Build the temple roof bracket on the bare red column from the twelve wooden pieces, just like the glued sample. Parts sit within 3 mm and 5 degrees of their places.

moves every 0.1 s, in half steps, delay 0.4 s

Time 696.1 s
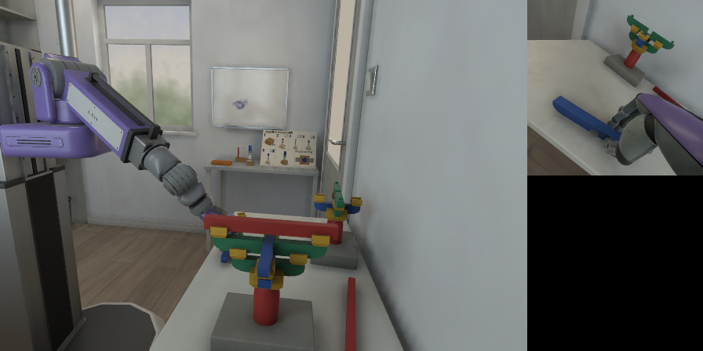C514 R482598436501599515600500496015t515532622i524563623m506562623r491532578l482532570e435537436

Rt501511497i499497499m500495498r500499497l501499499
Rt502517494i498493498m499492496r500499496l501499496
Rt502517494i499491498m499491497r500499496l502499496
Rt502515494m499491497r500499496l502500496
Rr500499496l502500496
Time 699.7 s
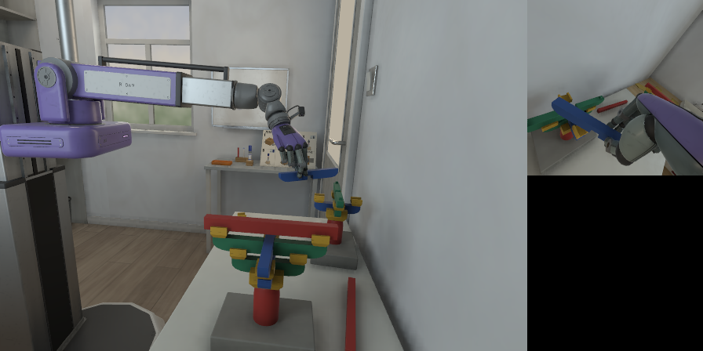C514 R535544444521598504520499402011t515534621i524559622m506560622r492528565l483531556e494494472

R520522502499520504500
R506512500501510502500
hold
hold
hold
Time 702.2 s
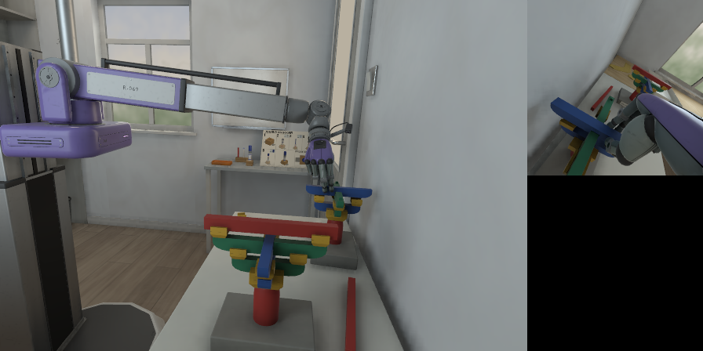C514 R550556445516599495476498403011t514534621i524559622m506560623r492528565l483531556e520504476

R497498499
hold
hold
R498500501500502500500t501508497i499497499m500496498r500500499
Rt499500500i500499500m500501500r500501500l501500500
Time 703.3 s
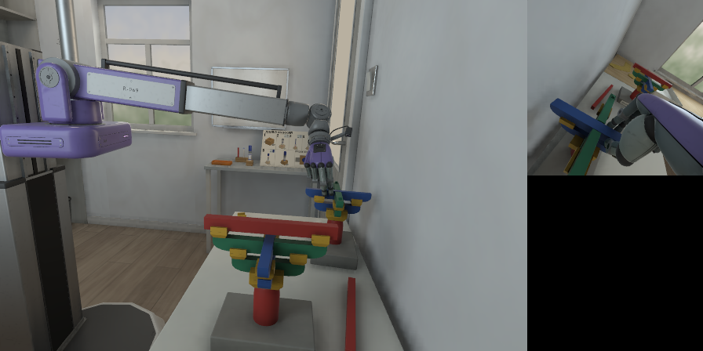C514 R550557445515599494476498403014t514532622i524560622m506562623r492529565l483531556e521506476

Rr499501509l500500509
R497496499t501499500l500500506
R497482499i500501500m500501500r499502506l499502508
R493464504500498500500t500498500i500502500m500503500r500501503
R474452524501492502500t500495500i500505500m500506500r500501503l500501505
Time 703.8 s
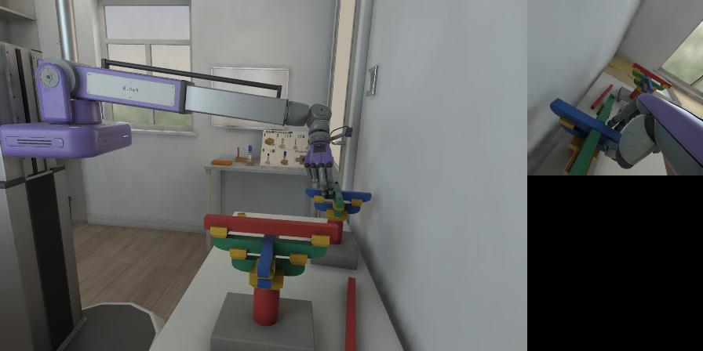C514 R550557445515599494475498403024t514527622i524566623m506566623r492529568l483530559e521506476

R452452546499486504500t500495500i500506500m500506500r500501502l500501502
R434476567500482506500i500504500l500501502
R424508575501478508500l500501502
R422534575501476508500
R423548571501478508500
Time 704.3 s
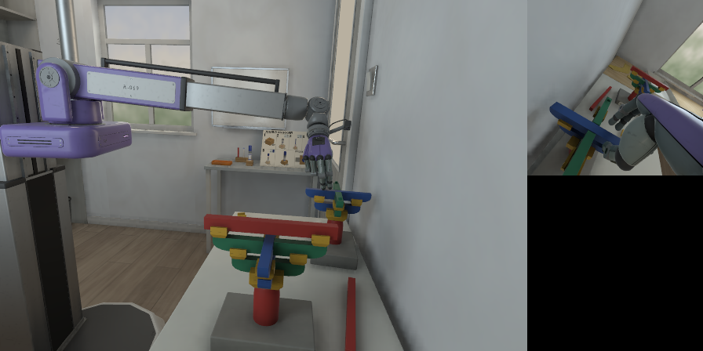C514 R547550448515599495479498402033t515524622i524571623m506572623r491531577l482532569e514498481

R425556566503480508500
R426560561503482508500
R426560561503482508500
R426560561502482506500
R426562561502484506500
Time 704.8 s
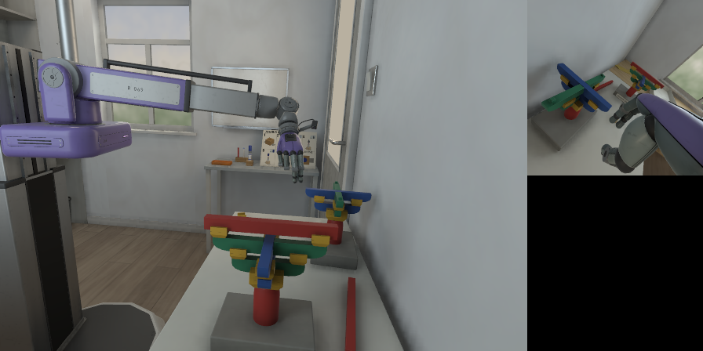C514 R527556468509600497500497400037t515522621i524574623m506574623r491532578l482532570e492506496

R426564561502486506500
R426564561502486506500
R427562559502488506500
R435554552502490506500
R443546545501490504500
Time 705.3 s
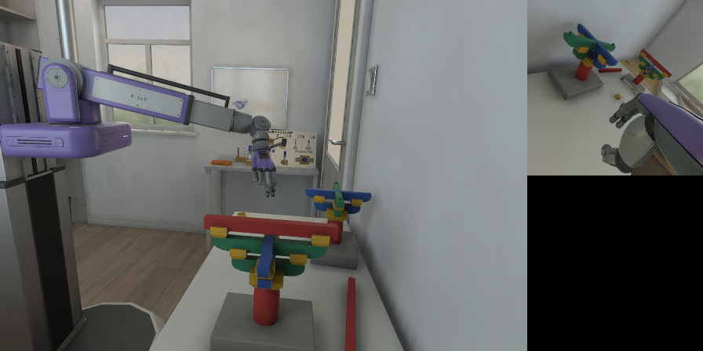C514 R507573485504600499516498401037t515522622i524574623m506574623r491532579l482532570e471519508

R460534533
R475520519501496502500
R488508508
R496502501503500501500
hold
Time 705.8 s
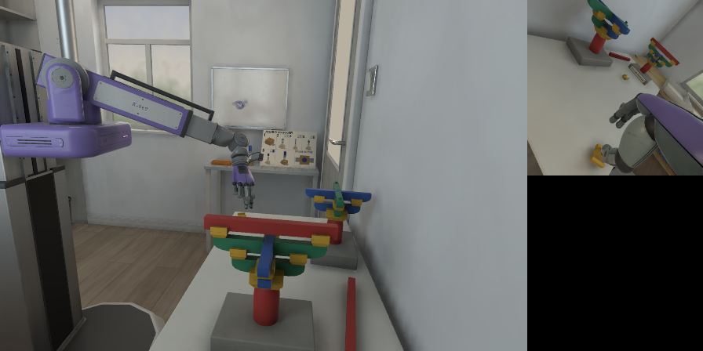C514 R489589500501600499526499403037t515522622i524574623m506574623r491532579l482532570e456530518

R499498498
hold
hold
R499512496
R499524496
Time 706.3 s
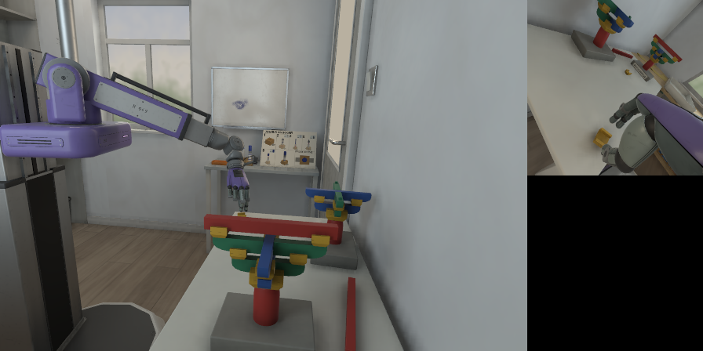C514 R487591502500600500527500404037t515522622i524574623m506574623r491532579l482532570e455531519

R499528496
R499526498t500501500i500499500m500499500
R499522498t500505500i500496500m500495500
R499514498t500508500i500492500m500492500
R499508498t500509500i500490500m500490500
R499504498t500503500i500496500m500495500
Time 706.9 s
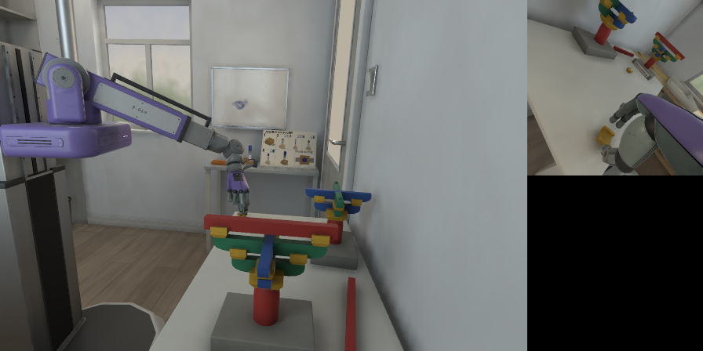C514 R487596501500600500527500404037t515522622i524574623m506574623r491532579l482532570e455536519

Rt501502499i499500499m500499499
Rt502510497i499498499m500497498r500499496l501499498
Rt502517494i499494498m499494497l501499496
Rt502517494i499492498m499492497r500499496l502499496
Rt501516495i499491499m499491497r500499496l502500496
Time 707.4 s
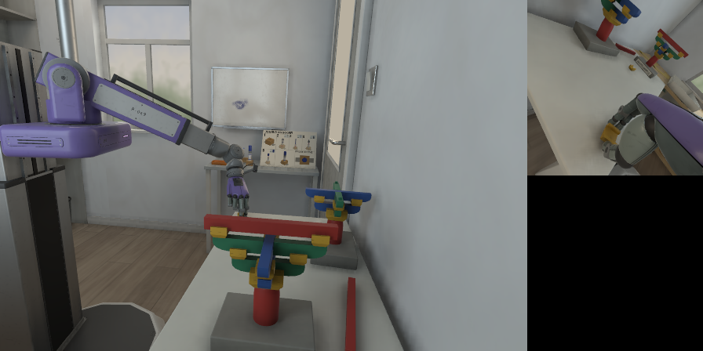C514 R487599501500600500527500404025t514526622i524567623m506567623r491532579l482532570e455538519

Rm500491497r500499496l502500496
Ri499491498r500499496l501499496
Rr500499496l501499496
Rr500499496l500499496
Rr500499496
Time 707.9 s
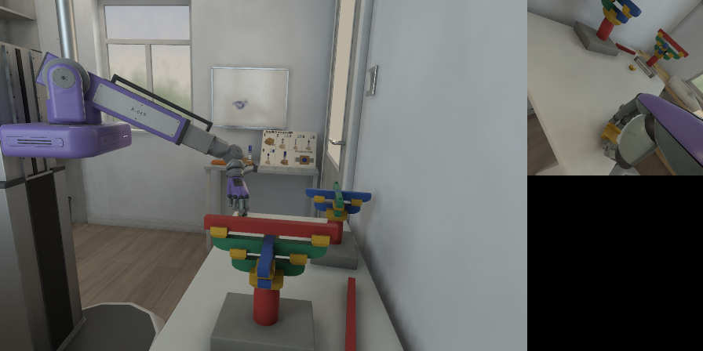C514 R487599501500600500527500404023t515529621i523568623m506567623r491530574l483531565e455538519

Rr500499496l500500498
R499500498r500500496l500501499
hold
Rr500500497l500501499
hold
Rr500500497
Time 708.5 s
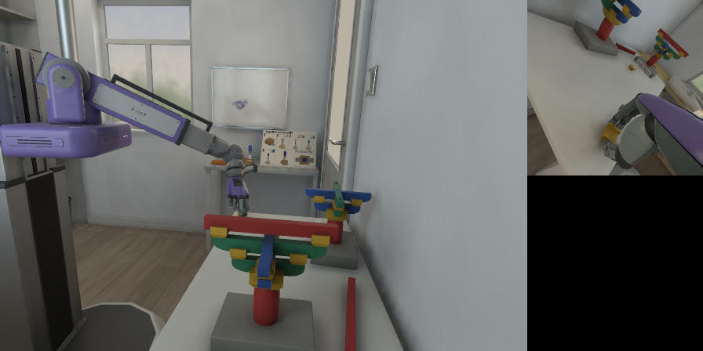C514 R487599501500600500527500404023t515529621i523567622m506567622r492528567l483530558e455538519

R499490498
R499474498
R507448496500498500500
R521422488500492500500
R541414478500480500500
R564422465499470498500
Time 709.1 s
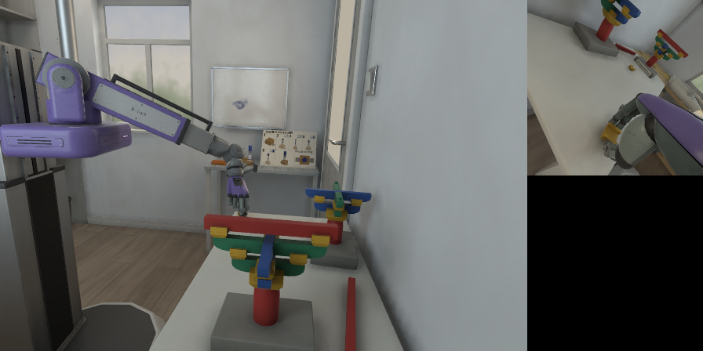C514 R487597501500600500527500404023t515529621i523567622m506567622r492529564l483531556e455536519

R581432458499464498500
R588436453499462498500
R591440452499460498500
R593442451499458496500
R592442454499458496500
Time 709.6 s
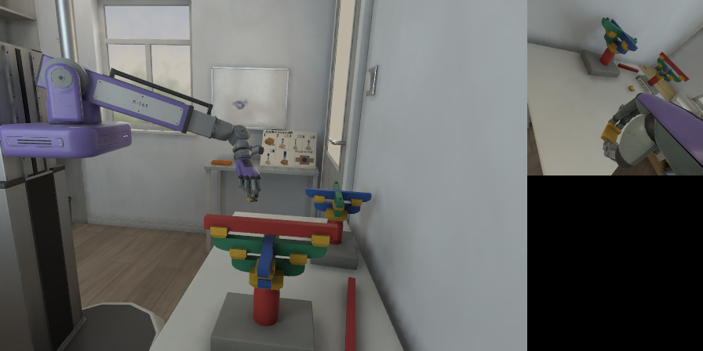C514 R501576495500600500546500411023t515529621i523567622m506567622r492529564l483531556e462519511

R592442454499460496500
R593442451499460496500
R593444451499460498500
R593448451499458498500
R595452451501458496500t500516495i499493499
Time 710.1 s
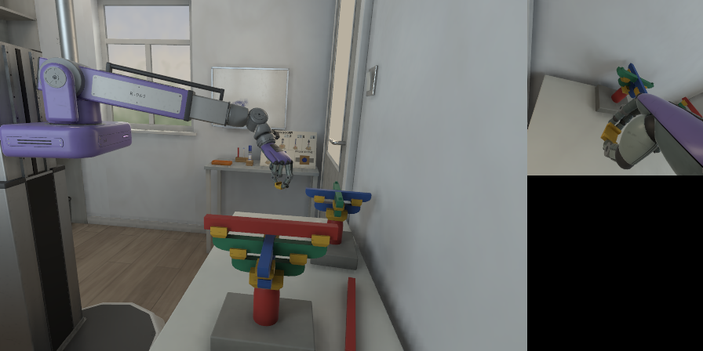C514 R526561483500600499575499434023t515529621i523567622m506567622r492529564l483531556e477507495

R591460452501462496500
R584468454501466496500
R568480464501472497500
R545488476501482497500
R525494485499490498500
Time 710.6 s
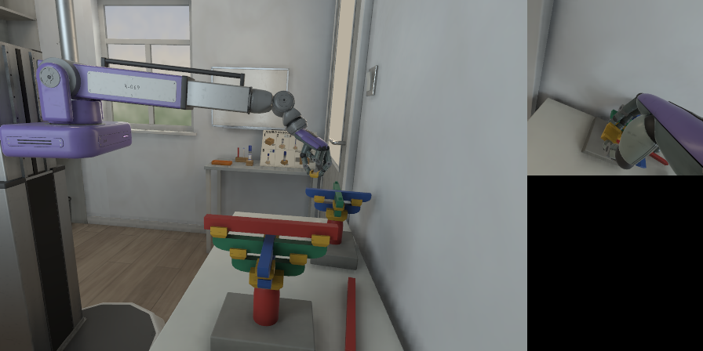C514 R551548470501600499594499466023t514529621i523567623m506567623r492529564l483531556e497497477

hold
hold
hold
hold
hold
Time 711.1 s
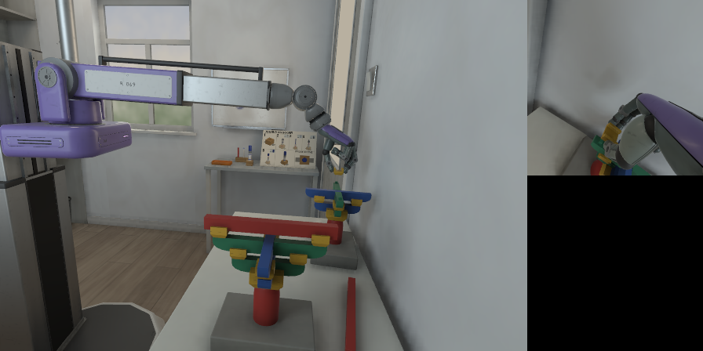C514 R562545464502600499598498481023t514529621i523567623m506567623r492529564l483531556e508495468

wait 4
R496506501502500499500
R492518503
R494520500502500499500t503516495i500492498
R497518499
R497514499
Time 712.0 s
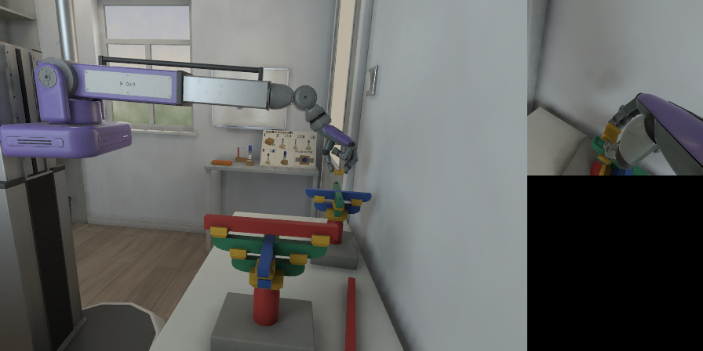C514 R562546464502600500598498481023t514529621i523567623m506567623r492529564l483531556e507495468

R497510499
R497506499
R499504498
hold
hold
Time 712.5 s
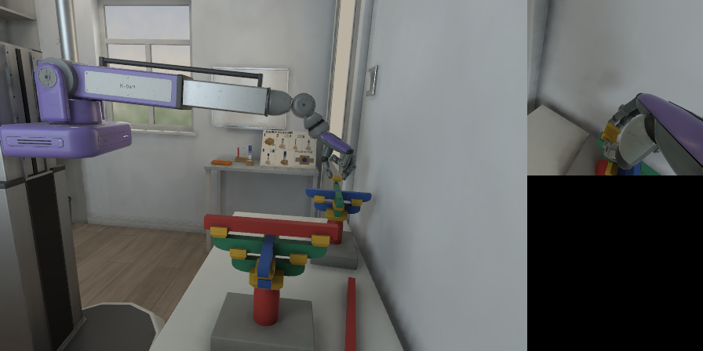C514 R561551465502600501598498481023t514529621i524567623m506567623r492529564l483531556e507500468

R497498499
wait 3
R497500499t501508498i499496500m500496499r500500499
Rt499500500i499500500m499500500r500500501
R497500499t500499500i500501500m500501500r499500500
Rr500500499
Rt501500500i501501500m500501500r500500499
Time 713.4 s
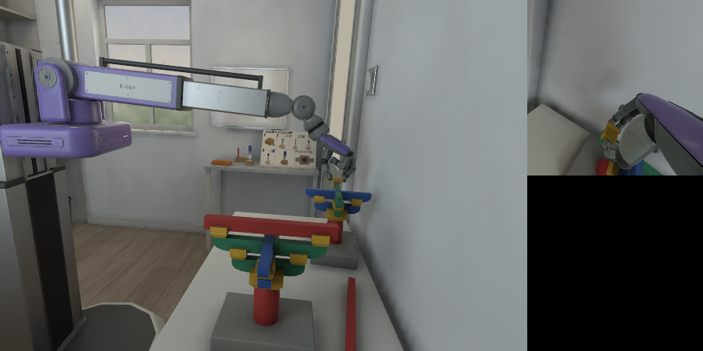C514 R561552464503600501598498481023t515529621i524567623m506567623r492529564l483531556e507501468

Rt500499500i500501500m500502500r501500500
Rt500495500i500505500m500505500r500500501l500500502
Rt500495500i500505500r500501505l500500506
Ri500504500r499501506l500500509
R498494501l500499508
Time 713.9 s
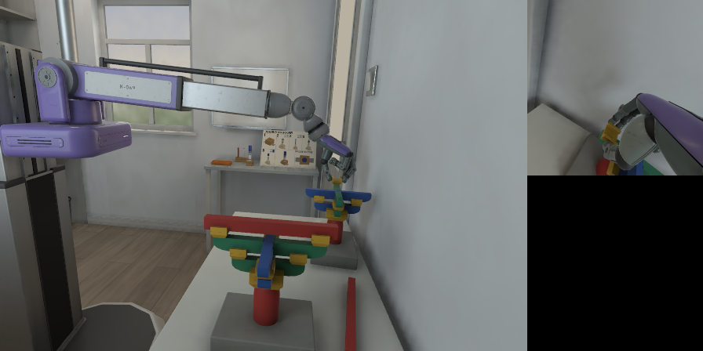C514 R561553464503600501598498481027t515527622i525569623m506569623r492528565l483531556e507501468

R497480499i499500500m500501500r500501503l500501507
R493464492r500501503
R475454470500502500500r500501503l500502505
R456456445500506500500r500501503l500501502
R442478423500508500500r500501502l500501502
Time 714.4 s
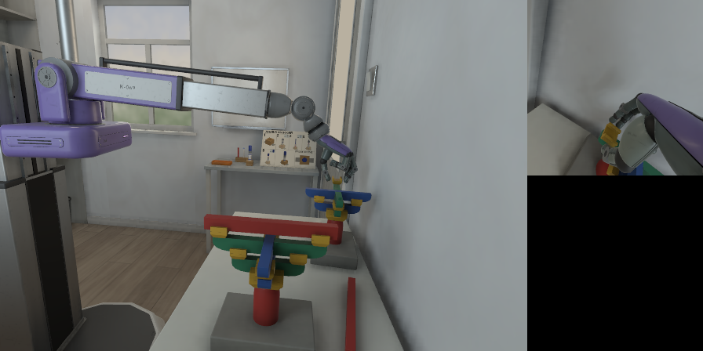C514 R561552465502600501598498481037t514522622i524574623m506574623r492530572l482530564e507500468

R434508411500508500500l500500502
R432534411500508500500l500500502
R431550416500508500500
R432564426500506500500
R434574436498504501500
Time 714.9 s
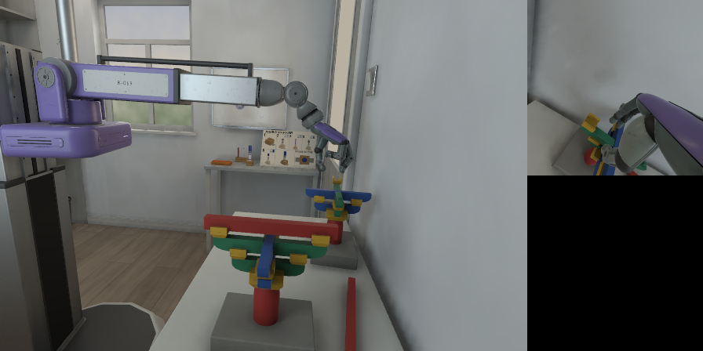C514 R552544451503600501597497476037t514522622i523574623m506574623r492531577l482532569e496494456

R438584447499504503500
R442590454
R443592458499500504500
R443592458
R447584463
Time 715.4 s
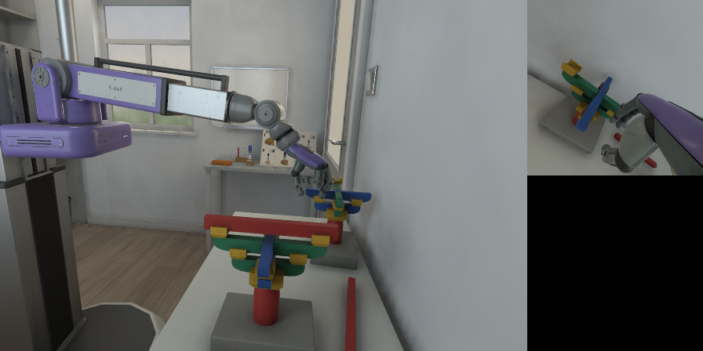C514 R534561431503600500596497471037t514522622i523574623m506574623r492532578l482532570e479510442

R455568469
R469548477499502503500
R480532486
R489514493
hold
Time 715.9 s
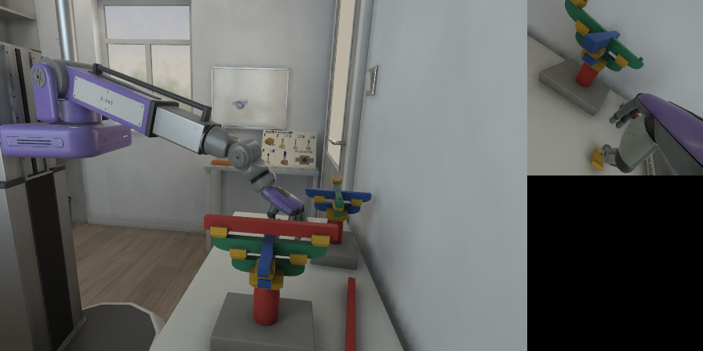C514 R519585421501600500596499471037t514522622i523574623m506574623r492532578l482532570e468529433

hold
hold
hold
R497510499
R497522499
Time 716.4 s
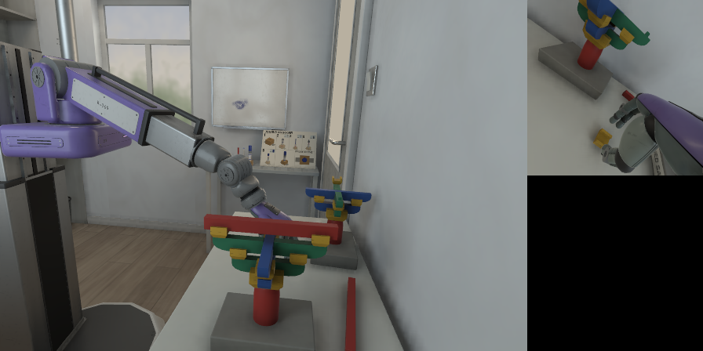C514 R516591418500600500595500470037t514522622i523574623m506574623r492532578l482532570e466532432

R499528498
R500526500t501501500i500499500m500498500
R498520501t501505500i500495500m500494500
R498514501t500508500i500492500m500491500
R500508500t500510500m500495500
R500504500t500503500i500495500m500495500
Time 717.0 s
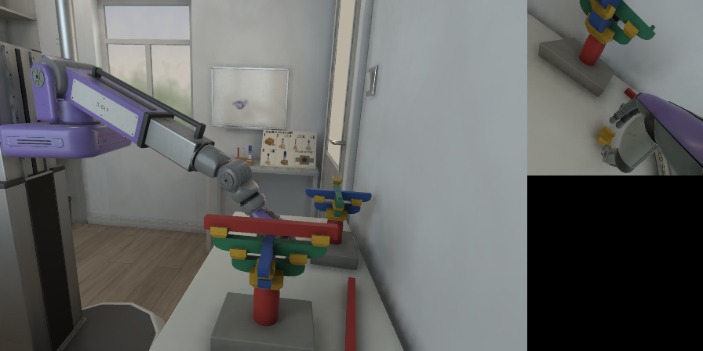C514 R516596418500600500595500470037t514522622i523574623m506574623r492532578l482532570e467537432

Ri500498500m500498499
Rt501509497i499495499m500494498r500499497l501500498
Rt502517494i499492498m499492497r500499496l502499496
Rt502518494m499492497r500499496
Rt502519494i499490498m499490497r500499496l502499496
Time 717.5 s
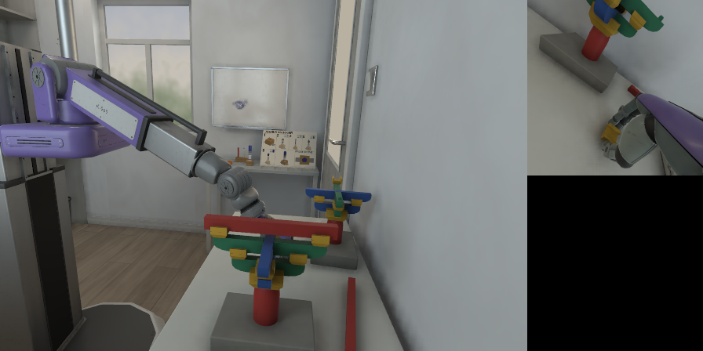C514 R515599418500600500595500470025t515527622i524567623m506567623r492532578l482532570e467539432

Rt502518494r500499496l502499496
Rr500499496l501499496
Rm500490496r500499496l501499496
R497496499r500499496
R497480499r500499496l501500498
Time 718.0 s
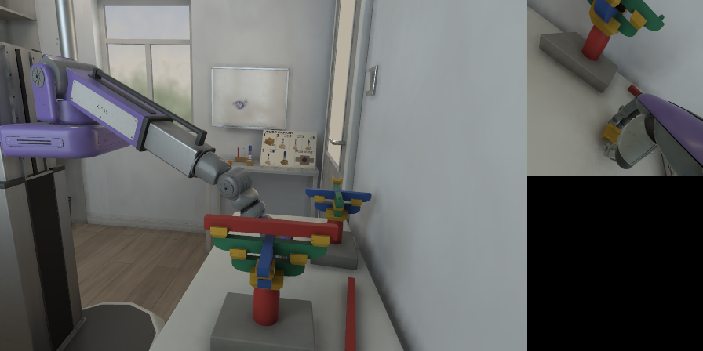C514 R515599418500600500595500470023t515528622i524566623m506566623r492530573l483531565e467539432

R500458500r500499496
R511428502
R523404505t501518494r499500496l500501499
R539392508502498499500
R552392510
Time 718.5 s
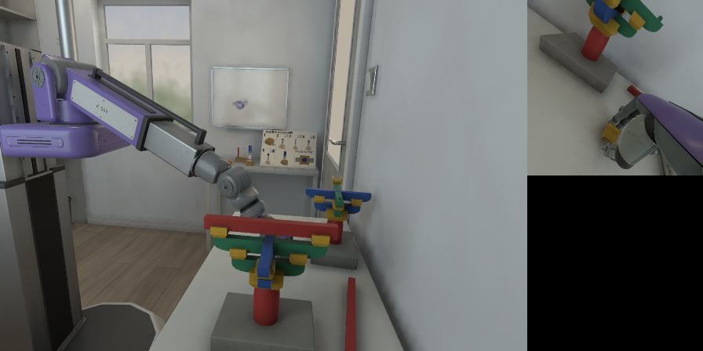C514 R515596418500600500595500470023t515528622i524566623m506566623r492529568l484529560e466535432

R563394510499496498500r500500497l500501499
R568396513499494496500
R572400513501492497500
R577406514501492497500
R579428513499492498500
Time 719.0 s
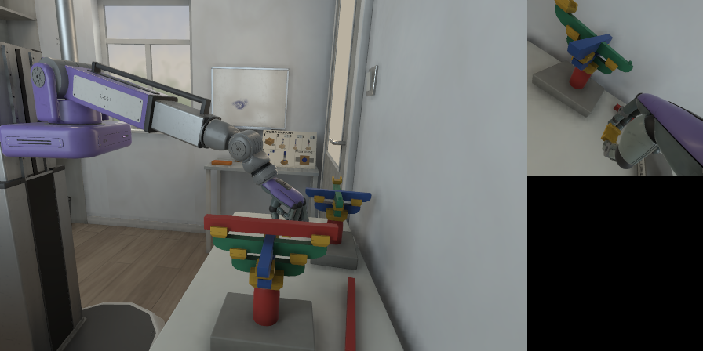C514 R525570419500600500596500471023t515528622i524566623m506566623r492529565l483530557e476512433

R575452510499492498500
R561476506499494498500
R542492505499496498500
R520498502
hold
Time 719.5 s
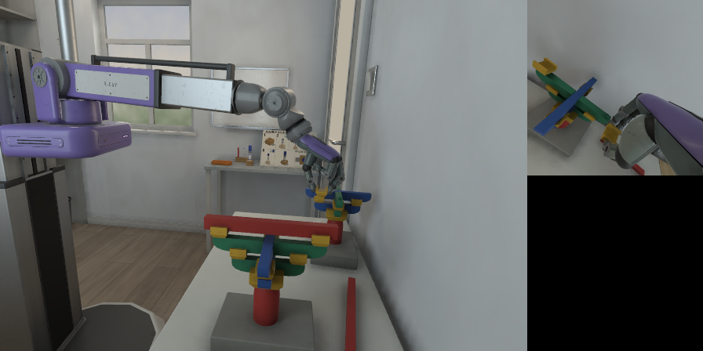C514 R546547423501600500598499478023t515528622i524566623m506566623r492528564l482531556e495495434

hold
hold
hold
R496508499
R494518500501498497500
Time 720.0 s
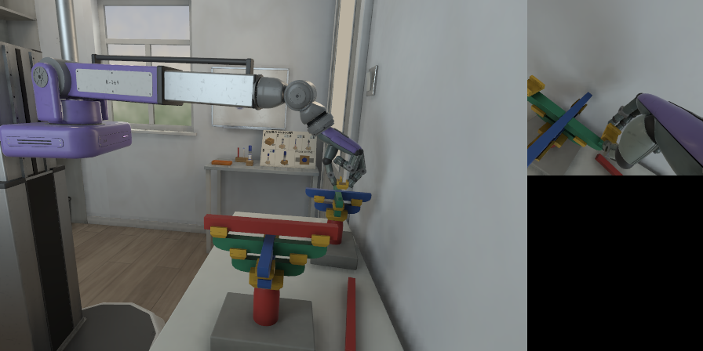C514 R554545424502600500598498481023t515528622i524566623m506566623r492528564l483531556e501495434

R496522499
R498520501500500500500
R498516501
R498510501
R499506498
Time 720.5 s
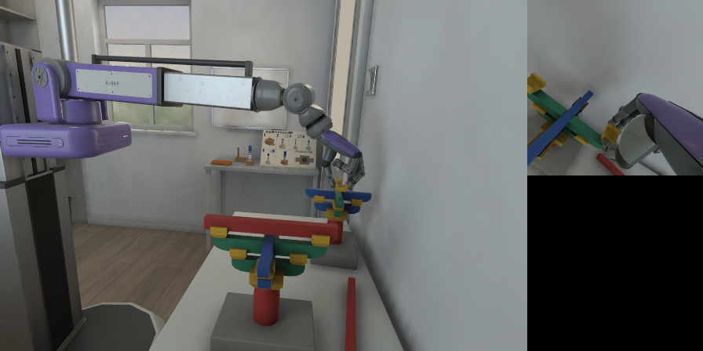C514 R553548424503600500598497481023t515528622i524566623m506566623r492528564l482531556e500498433

R499502498
R497500499
hold
R498498501
hold
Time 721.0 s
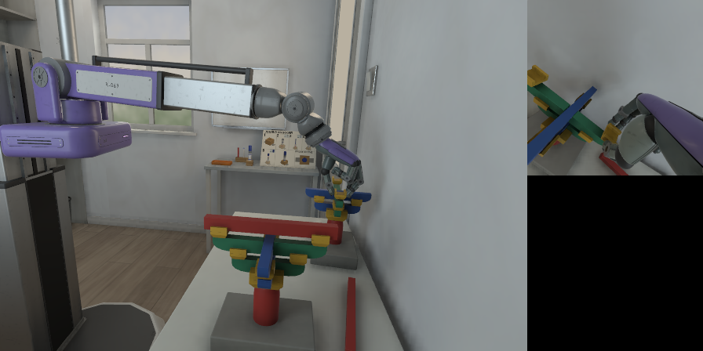C514 R553552424503600500598497481023t515528622i524566623m506566623r492528564l483531556e500500433

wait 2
R497500499t500509497i499495499m500495498
Rt501500500i500501500m501500500r500500501
Rt500499500m500501500r500500501
R500498500i500501500r500500499
Rt500500499i500501500m499501500r500500499
R498498501t500499500i500501500m500501500
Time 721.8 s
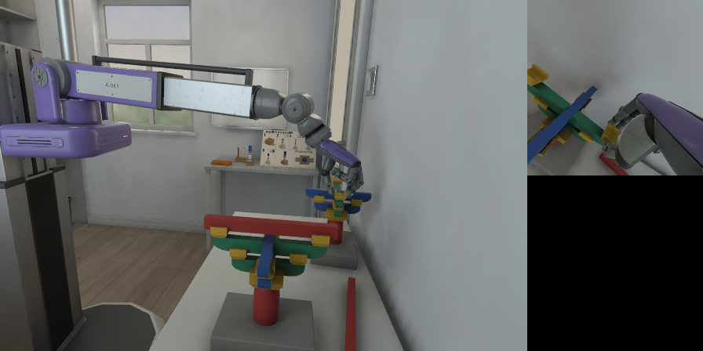C514 R553552424503600500598497481024t515527622i523566623m506566623r492528564l483531556e500501433

Rt500495500i500505500m500505500r500500501
Rt500494500i500506500m500506500r499501505l500500502
Rt500496500l500500509
R497494499t500499500r499503507l500501511
R497478497r500501507l500501506
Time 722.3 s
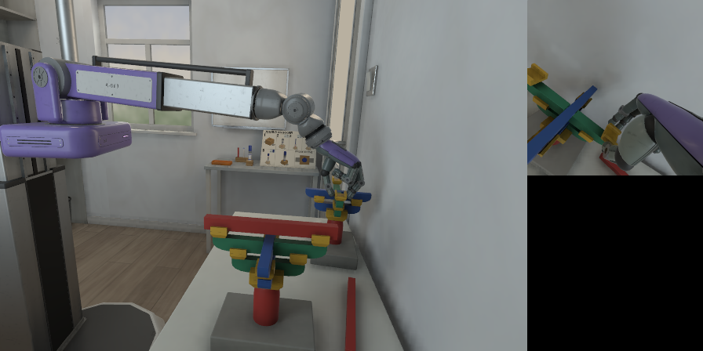C514 R553552424503600500598497481028t515525622i524569623m506568623r492528564l483531556e500501433

R499464490r500500505
R499472460494504502500r500500504l500501502
R496496427491508503500l500501505
R496538413489508504500r500501502
R496574413489508504500
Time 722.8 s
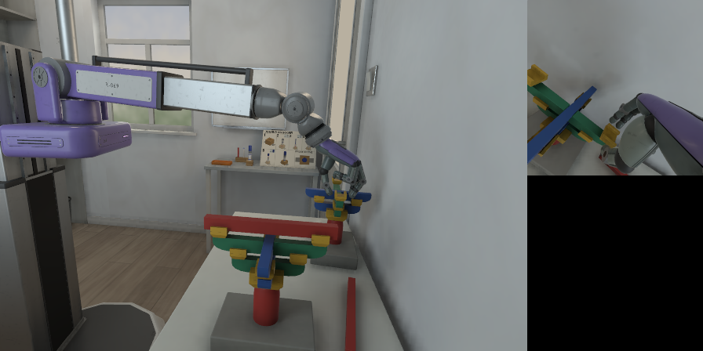C514 R553550423503600500598497481038t515521622i524574623m506574623r491531574l482531566e500498432

R496592419491508503500
R494596420491506503500
R492600420492504503500
R492598422494504502500
R493590430494504502500
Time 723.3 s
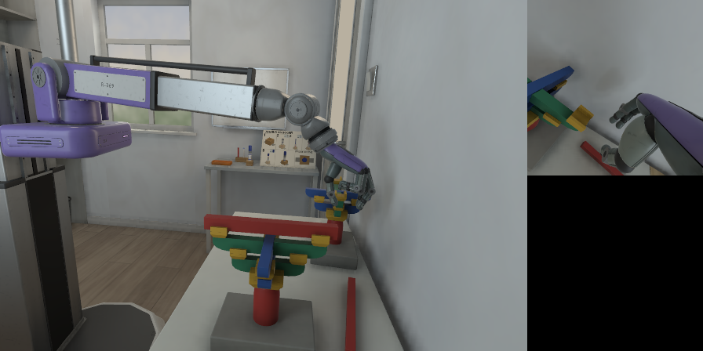C514 R553558403499600492597499475038t515521622i524574623m506574623r491531578l482532570e502508419

R493578437494504502500t500501500i500496500m500497500
R495556455t500505500i500494500m500494500
R497534472498502501500
R496516489t500504500
R497504497i500497499m500498499r500500499
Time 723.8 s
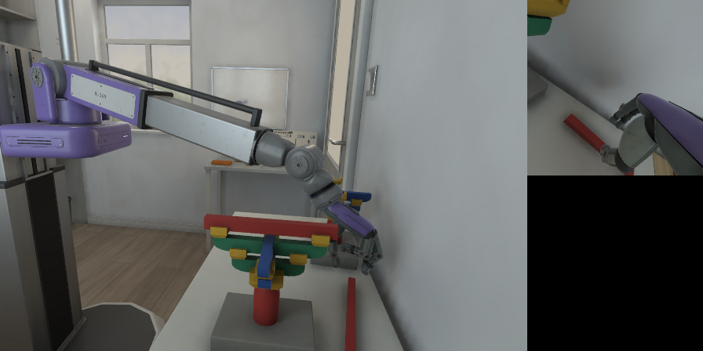C514 R551584383496599487596500471038t515521622i524574623m506574623r491531578l482532570e504530404

Rt500506498i500496499m500496498r500499497l501500499
Rt500501500i500501500m500501500r500500499l500500501
Rm500502501
Ri500502500m500502501
hold
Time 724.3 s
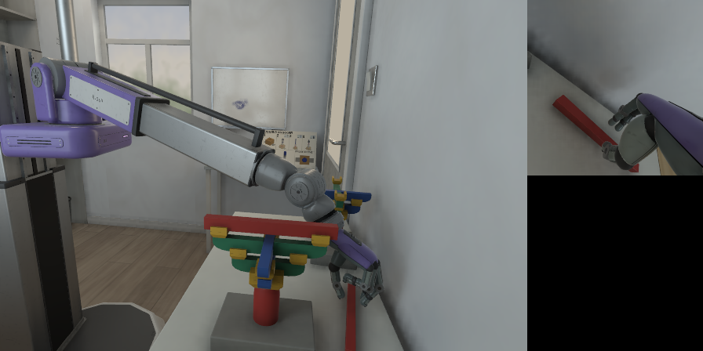C514 R551591377495599486595500470026t515526622i524567623m506567623r491531578l482532570e504534401

R498506501
R497518499497500499500
R499524498
R500524500t500502500i500501500m500498500
R498520501t500505500i500498500m500495500
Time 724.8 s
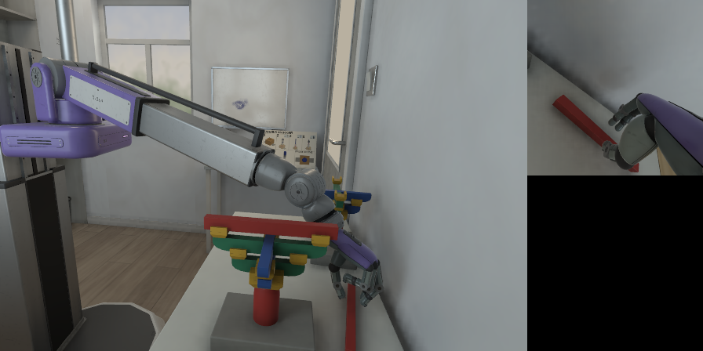C514 R551592377495599486595500470026t515527622i524568623m506568623r491532578l482532570e504535401

R498514501m500495500
R498508501t500504500m500494500
Rt500504500i500498500m500494499
R498500501t500504500i500498500m500494499
Rt500499500m500499500
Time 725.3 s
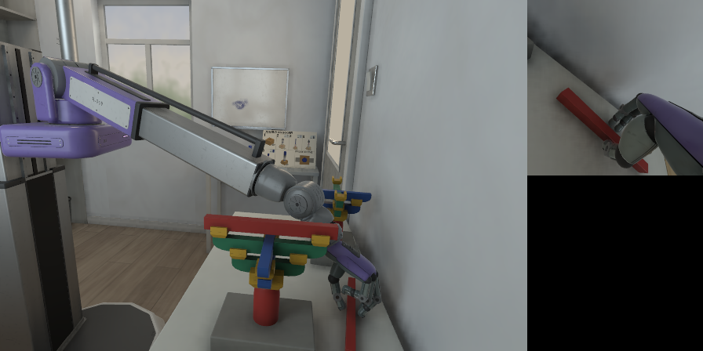C514 R551598377496599485595500470019t515531622i524567623m506564623r491532578l482532570e504540401

Ri500498501
Ri500498500
Ri500496500
Ri500496499
hold
Ri500498500
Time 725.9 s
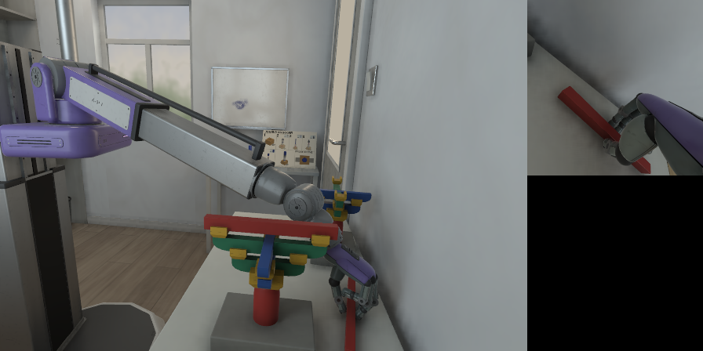C514 R551599377496599485595500470016t515531622i524564623m506561623r491532578l482532570e504541401

Rt500505499i500502501m500497499
Rt501512496i499498499m500494497r500499497l501500498
Rt502518494i499494499m499491496r500499496l501499496
Rt502517493i499493498m499490495r500499496l502499496
Rt501516494i499492498m499490496r500499496l502499496
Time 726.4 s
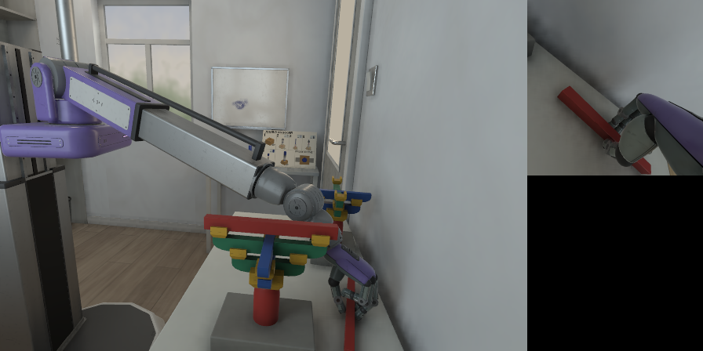C514 R551599377496599485595500470014t515531622i524561623m506560623r491532578l482532570e504541401

R498496501m500489496r500499496l502500496
R498492501r500499496l501499496
R498484501r500499496l501499496
R500466500r500499496l500499496
R500448500r500499496
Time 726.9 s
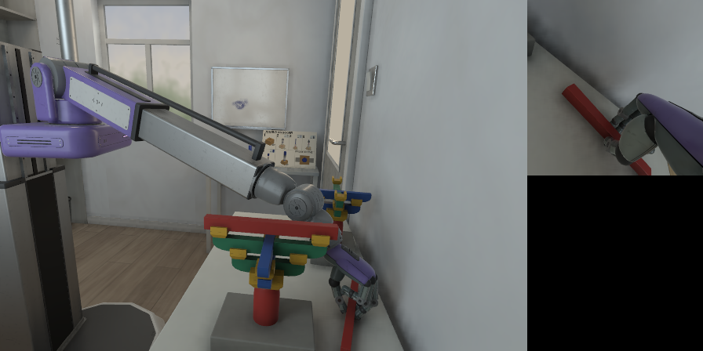C514 R551599377496599485595500470011t516534621i524561622m506559623r492530573l484531564e504541401

R498444501r500499496l500501498
R496452501r500500496
R498470501
hold
Rr500500497l500500499
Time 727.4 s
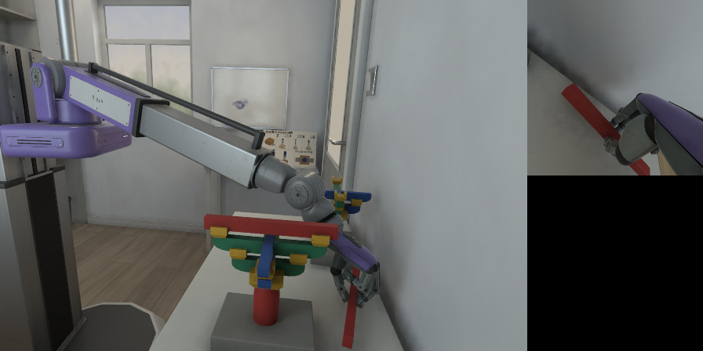C514 R551590377496599485595499470011t516534621i524560622m507559623r492528568l483530558e504533401

hold
R498496501
R501484508502500499500
R506468517
R512442530501500497500
R519420542502502495500
R519408550504502494500
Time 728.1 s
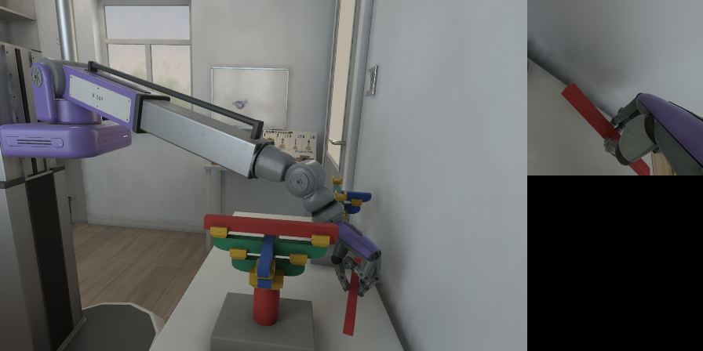C514 R551586377496599485595500470011t516534621i524560622m507559623r492528564l483531556e504529402

R521402556506502494500
R523400562504500494500
R520404565505498496500
R513414576503496497500
R508424586500494500500
